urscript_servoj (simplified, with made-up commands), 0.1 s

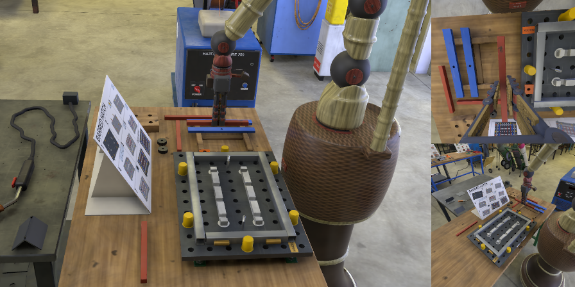R joints 8 -1 37 111 -1 34 -6, 447 -63 140, -1 -1 -100, 1 100 -1, 15. Torso joints 290. Base. Camera 694 1383 933, -14 -84 -52, -99 12 7
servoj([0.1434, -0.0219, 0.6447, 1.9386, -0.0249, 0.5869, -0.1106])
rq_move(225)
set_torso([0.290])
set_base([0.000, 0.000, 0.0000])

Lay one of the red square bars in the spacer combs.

servoj([0.0252, -0.0390, 0.6479, 1.9586, -0.0035, 0.5838, -0.0121])
rq_move(255)
set_base([0.000, 0.000, -0.0002])
